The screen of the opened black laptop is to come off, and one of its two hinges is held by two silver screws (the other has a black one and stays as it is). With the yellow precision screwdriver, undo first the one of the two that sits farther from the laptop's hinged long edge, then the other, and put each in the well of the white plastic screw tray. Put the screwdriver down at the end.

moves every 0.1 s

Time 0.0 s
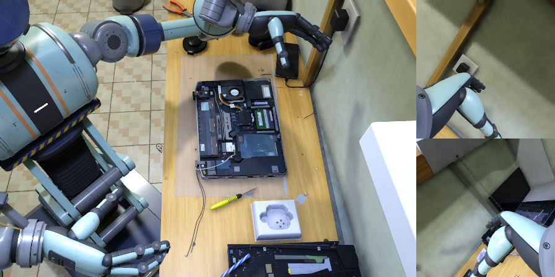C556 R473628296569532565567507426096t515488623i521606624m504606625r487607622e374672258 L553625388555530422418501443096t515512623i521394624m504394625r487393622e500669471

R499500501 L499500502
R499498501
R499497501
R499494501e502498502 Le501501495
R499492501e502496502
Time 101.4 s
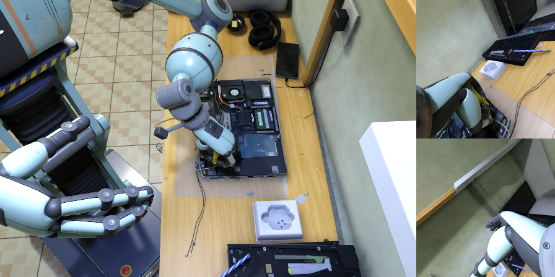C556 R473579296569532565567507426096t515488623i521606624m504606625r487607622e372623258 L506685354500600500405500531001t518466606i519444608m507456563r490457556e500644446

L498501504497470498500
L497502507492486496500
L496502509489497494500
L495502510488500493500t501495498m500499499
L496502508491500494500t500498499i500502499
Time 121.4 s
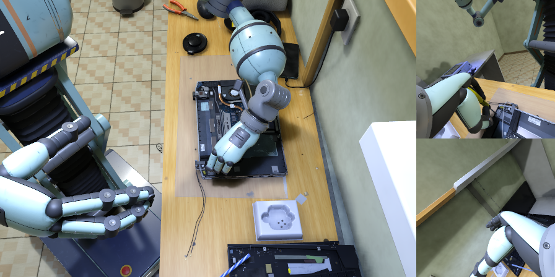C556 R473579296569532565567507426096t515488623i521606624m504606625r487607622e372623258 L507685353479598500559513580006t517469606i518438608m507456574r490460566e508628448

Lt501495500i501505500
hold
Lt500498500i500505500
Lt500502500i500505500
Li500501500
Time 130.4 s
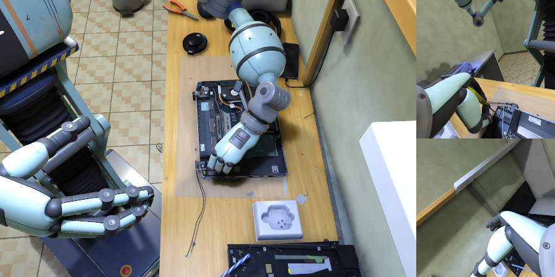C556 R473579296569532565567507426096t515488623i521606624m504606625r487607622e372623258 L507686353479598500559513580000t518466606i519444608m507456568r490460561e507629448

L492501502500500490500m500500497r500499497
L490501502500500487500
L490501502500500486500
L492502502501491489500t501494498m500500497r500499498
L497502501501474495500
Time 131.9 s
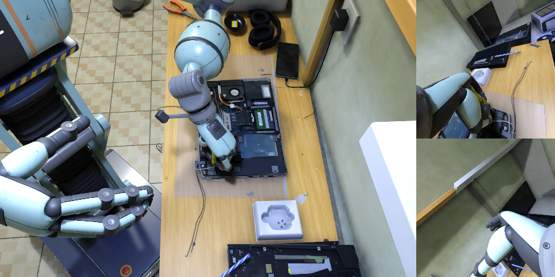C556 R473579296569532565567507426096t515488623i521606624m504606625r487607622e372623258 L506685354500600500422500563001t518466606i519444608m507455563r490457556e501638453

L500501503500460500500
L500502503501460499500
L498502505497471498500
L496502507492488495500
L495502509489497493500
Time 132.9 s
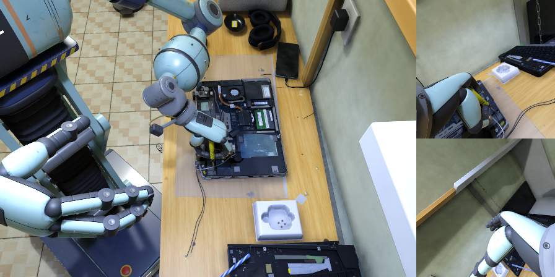C556 R473579296569532565567507426096t515488623i521606624m504606625r487607622e372623258 L504685357509598481401512511002t518467606i519444607m507455563r490457556e494649451

Lt500501500i500499500
Lt500503500i500498500
Lt500504501i500496500
Lt500504500i500497500
L499498500t500501500
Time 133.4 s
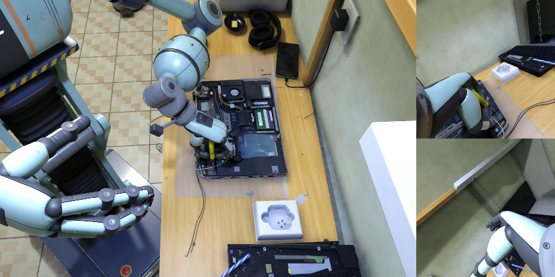C556 R473579296569532565567507426096t515488623i521606624m504606625r487607622e372623258 L504685357509598482401512511008t518471607i519440608m507455563r490457556e494649451

L499497500t500498500
L499497501t500497500
Li499498500m500501503r500501503
Lm500501506r500501505
Lm500502507r500503506
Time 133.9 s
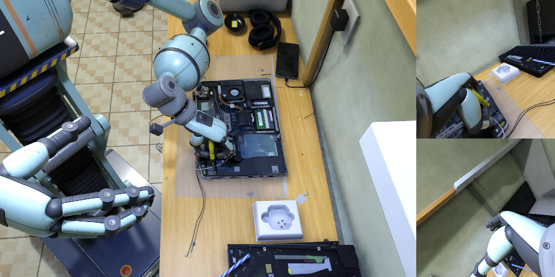C556 R473579296569532565567507426096t515488623i521606624m504606625r487607622e372623258 L504685357509598482401512511006t518469606i518439608m507455564r490458557e494649451

Lm500501507r500502506
Lm499500505r500501505
L500499501500500499500m499500504r500500504
L501499501500512499500
L503500501500530500500
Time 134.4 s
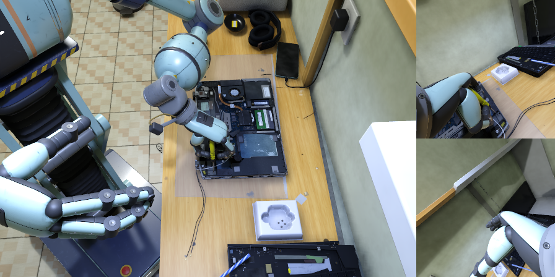C556 R473579296569532565567507426096t515488623i521606624m504606625r487607622e372623258 L505685357509598481402512518006t518468606i518437608m506457573r490460566e494647453

L504500501500541500500e508461536
L504499501500544500500m500499501e507460530
L504499500499541501500
L503498499499535501500
L502498498499532500500
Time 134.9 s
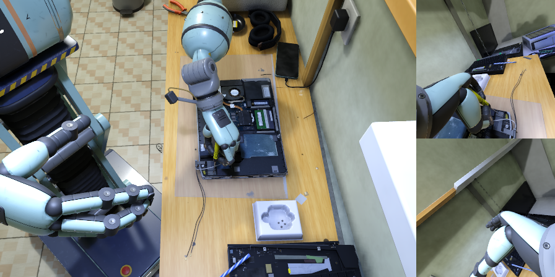C556 R473579296569532565567507426096t515488623i521606624m504606625r487607622e372623258 L506685356493598481441511580006t518468606i518437608m506457574r490460566e498626469

L502499498499530500500
L502499499499526501500
L501498499499524501500
L500498498500524500500
L499499497500526500500
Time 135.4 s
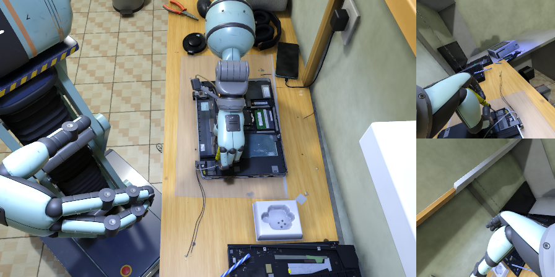C556 R473579296569532565567507426096t515488623i521606624m504606625r487607622e372623258 L508685355485598486487512598006t518468606i518437608m506457574r490460566e502619467

L498499497500527500500
L498498497499527500500
L498498497499530500500e508525465
L498498497500538500500
L497499497500537500500
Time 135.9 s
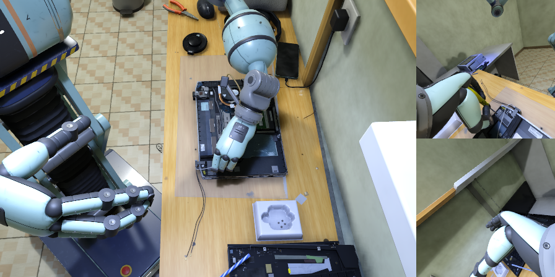C556 R473579296569532565567507426096t515488623i521606624m504606625r487607622e372623258 L507685354479598497543512589006t518468606i518437608m506456574r490460566e506627454

L498498498499521500500
L499499500500506500500
hold
hold
hold
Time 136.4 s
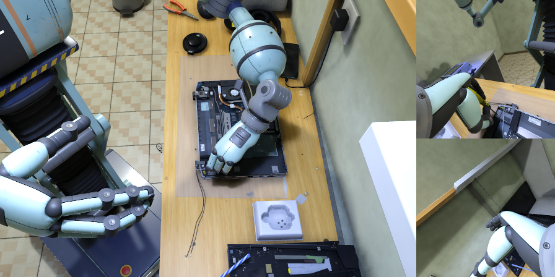C556 R473579296569532565567507426096t515488623i521606624m504606625r487607622e372623258 L507684353478598500559513580006t518468606i518437608m506456574r490460566e507629448

hold
hold
L499501501
hold
L498501501
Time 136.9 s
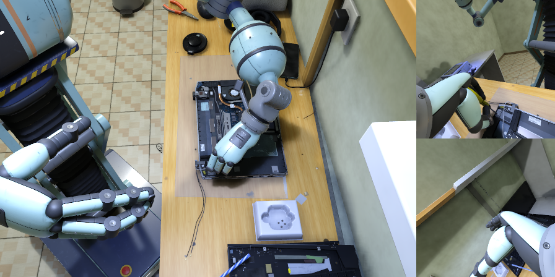C556 R473579296569532565567507426096t515488623i521606624m504606625r487607622e372623258 L507685353479598500559513580006t518468606i518437608m506456574r490460566e507629448

L498501501t499497500i500503500
Lt500495500i501505500
hold
Lt500502500i501505500
Li500505500
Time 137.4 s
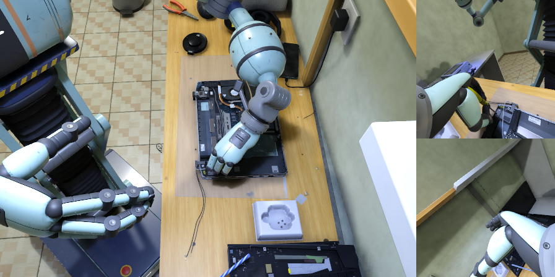C556 R473579296569532565567507426096t515488623i521606624m504606625r487607622e372623258 L507685353479598500559512580002t518466607i519442608m506456574r490460566e507629448

Li500505500
L499500501t500500499i500501499
L499501501t500496498i500501498m500500499r500500499
L499501501t501493497i501503497m500500497r500500497
L499501501i501504498
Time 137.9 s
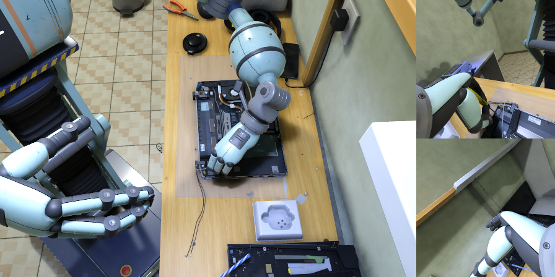C556 R473579296569532565567507426096t515488623i521606624m504606625r487607622e372623258 L507686353479598500559513580001t518466606i519445607m506456573r490460565e507629448

L499501501t501494498i501506498m500500497r500500497
Lt500495498m500500497r500500497
Lm500500497
Li501506497m500500497r500500497
L497501501500500497500
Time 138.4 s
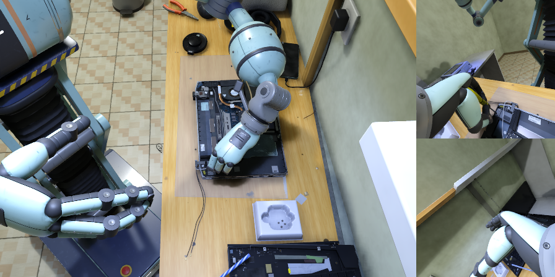C556 R473579296569532565567507426096t515488623i521606624m504606625r487607622e372623258 L507686353479598500559513580001t518466606i519445608m506456569r490460560e507629448

L493501501500500491500m500500497r500499497
L490501502500500487500
L489501502500499486500
L491502502500492488500m500500497r500499498
L496502501501476494500
